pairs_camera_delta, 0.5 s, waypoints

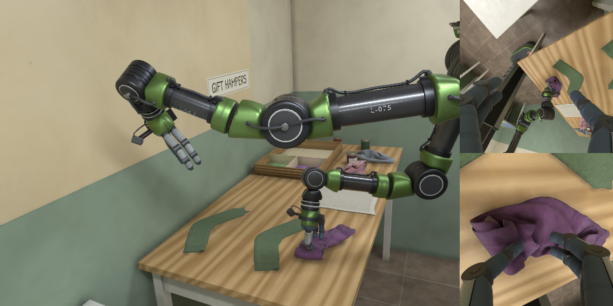R 292 303 1252, 26 80 54, 48 -59 65, 38, tips 0 -28 145, 12 27 147, -12 27 146. L -111 19 936, 54 81 23, -34 -4 94, 100, tips 0 59 145, 12 -58 147, -12 -58 147. Base. Camera 1500, -8 -95 -29

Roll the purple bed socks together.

R: position x=+2 y=-33 z=-3 rotation rx=-5.5 ry=-0.6 rz=+3.4 grip=+17 thumb thumb_x=+0 thumb_y=-8 thumb_z=+0 index index_x=+0 index_y=+9 index_z=+0 middle middle_x=+0 middle_y=+8 middle_z=+0 | L: position x=+0 y=+0 z=+0 grip=+1 thumb thumb_x=+0 thumb_y=+0 thumb_z=+0 index index_x=+0 index_y=+0 index_z=+0 middle middle_x=+0 middle_y=+0 middle_z=+0 | base forward=+0 left=+0 turn_left=+0.0
